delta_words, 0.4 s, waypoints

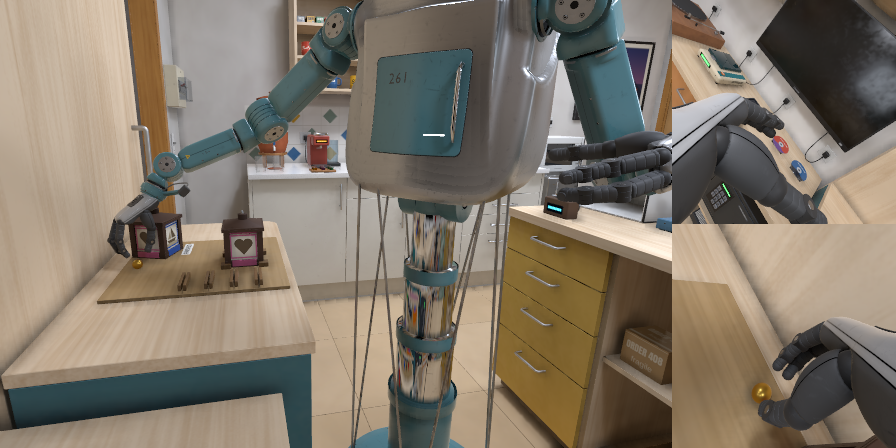R -492 317 949, 1 100 -1, -74 0 -67, 36, tips 15 21 124, 24 72 125, 7 72 125. L 255 49 446, -91 15 38, 36 -16 92, 96, tips 15 12 123, 21 -106 124, 4 -106 125. Base. Camera 375, 0 25 97, 100 -1 0

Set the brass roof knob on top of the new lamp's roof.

R left 2 down 31 tipaway 0 open 1t500500500i500501500m500500500 L right 0 B500500500
